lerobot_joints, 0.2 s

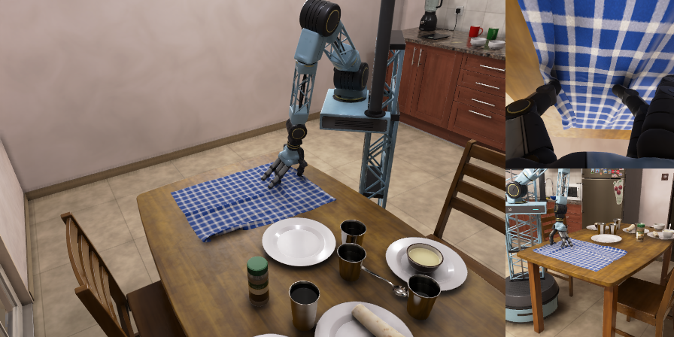R joints -75 46 -16 139 41 0 -23, 302 306 24, 15 -14 -98, 71 71 1, 94, tips 0 -65 175, 30 122 159, 0 52 178, -30 123 158. Torso joints 540. Camera 0 1835 968, 26 -83 -50, -96 -27 -5
{"j1.pos": -74.8, "j2.pos": 45.7, "j3.pos": -15.8, "j4.pos": 138.8, "j5.pos": 40.7, "j6.pos": -0.1, "j7.pos": -22.5, "grip.pos": 62, "thumb_x.pos": 0.0, "thumb_y.pos": -64.8, "thumb_z.pos": 175.3, "index_x.pos": 30.3, "index_y.pos": 122.4, "index_z.pos": 159.1, "middle_x.pos": 0.0, "middle_y.pos": 52.4, "middle_z.pos": 178.0, "ring_x.pos": -30.3, "ring_y.pos": 123.2, "ring_z.pos": 158.4, "t1.pos": 539.8}

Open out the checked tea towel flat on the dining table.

{"j1.pos": -74.3, "j2.pos": 45.8, "j3.pos": -15.3, "j4.pos": 139.0, "j5.pos": 40.6, "j6.pos": -0.4, "j7.pos": -22.5, "grip.pos": 84, "thumb_x.pos": 0.0, "thumb_y.pos": -81.8, "thumb_z.pos": 172.3, "index_x.pos": 30.3, "index_y.pos": 125.6, "index_z.pos": 155.9, "middle_x.pos": 0.0, "middle_y.pos": 73.4, "middle_z.pos": 177.0, "ring_x.pos": -30.3, "ring_y.pos": 125.7, "ring_z.pos": 156.6, "t1.pos": 539.8}
